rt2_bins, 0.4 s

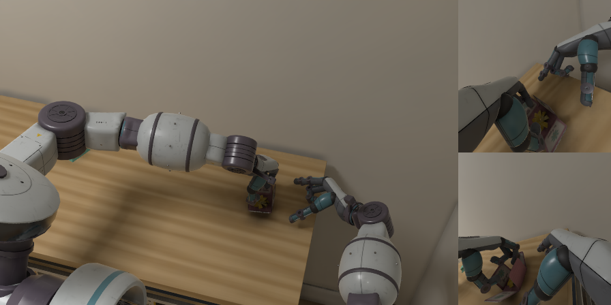R 788 -410 862, -13 87 -47, 99 16 1, 86, tips 21 -14 152, 22 130 153, 8 55 93. L 771 -305 861, -6 2 -100, -97 23 6, 25, tips 24 -27 133, 25 -89 135, 8 -54 90. Base. Camera -297 -539 2055, 69 22 -69, 32 -95 3

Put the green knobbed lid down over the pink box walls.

0 128 128 128 128 128 128 72 128 128 128 128 128 128 128 128 128 128 132 158 123 129 132 203 128 128 128 128 128 128 128 128 129 128 128 128
